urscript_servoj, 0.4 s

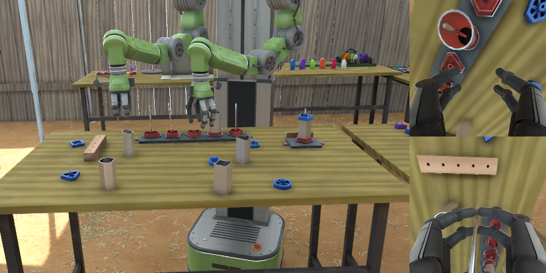R joints 15 -8 75 39 131 135 -88, 512 -311 118, -1 2 -100, -92 -38 0, 1, tips 18 -9 131, 18 8 131, -18 6 130, -18 -7 130. L joints -36 -12 60 61 54 -140 -40, 416 -47 88, 0 0 -100, 64 76 0, 64, tips 19 40 146, 18 -40 147, -18 -40 146, -18 40 147. Torso joints 779. Base. Camera 1731 385 478, -91 -29 -31, -30 95 -2
servoj([0.2678, -0.1432, 1.3067, 0.6733, 2.2886, 2.3482, -1.5282]) # right
rq_move(252) # right
set_thumb([0.018, -0.009, 0.131]) # right
set_index([0.018, 0.008, 0.131]) # right
set_middle([-0.018, 0.006, 0.130]) # right
set_ring([-0.018, -0.007, 0.130]) # right
servoj([-0.6293, -0.2151, 1.0502, 1.0679, 0.9432, -2.4411, -0.7010]) # left
rq_move(126) # left
set_thumb([0.019, 0.040, 0.146]) # left
set_index([0.018, -0.040, 0.147]) # left
set_middle([-0.018, -0.040, 0.146]) # left
set_ring([-0.018, 0.040, 0.147]) # left
set_torso([0.779])
set_base([0.000, 0.000, 0.0000])

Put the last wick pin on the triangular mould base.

servoj([0.0625, -0.3842, 1.5060, 0.7873, 2.1972, 2.4874, -1.4990]) # right
rq_move(255) # right
set_thumb([0.018, -0.007, 0.130]) # right
set_index([0.018, 0.005, 0.129]) # right
set_middle([-0.018, 0.004, 0.129]) # right
set_ring([-0.018, -0.004, 0.129]) # right
servoj([-0.4472, -0.1346, 1.0306, 1.0551, 1.0099, -2.5313, -0.7685]) # left
rq_move(124) # left
set_index([0.018, -0.041, 0.147]) # left
set_torso([0.780])
set_base([0.000, 0.000, -0.0001])
